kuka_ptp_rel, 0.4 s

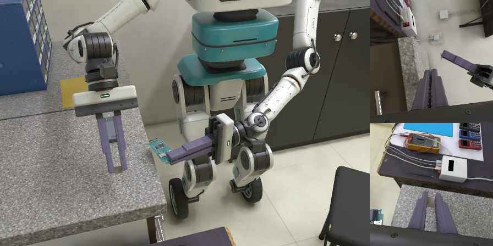R joints 10 59 4 106 -124 78 11, 526 -462 88, 58 1 -82, 2 -100 0, 16. L joints 38 -12 -67 49 -27 22 -34, 476 -328 36, 25 -97 0, 0 0 100, 3. Torso joints 342. Camera 1064 -457 581, -78 21 -59, 27 96 -1

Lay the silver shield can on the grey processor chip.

R: PTP_REL {A1 -12.71, A2 0.21, A3 9.76, A4 16.10, A5 3.67, A6 2.84, A7 1.29}
R: GRIP(13.6)
L: GRIP(0.0)
